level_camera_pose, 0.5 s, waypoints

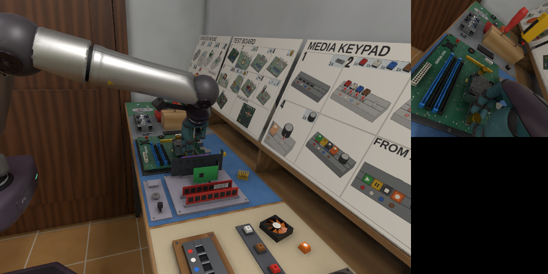R -33 322 658, 0 100 -1, -17 1 99, 10, tips 13 35 124, 25 60 125, 6 59 124, -10 40 60, -21 40 54. Base. Camera 372, 2 38 92, 100 -6 0
R492581414500600499483501599010t500500500i500500500m500500500r500500500l500500500 B500500500

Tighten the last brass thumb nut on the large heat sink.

R491581414499600499584501555000t506516495i498491497m500496499r499502497l500501497
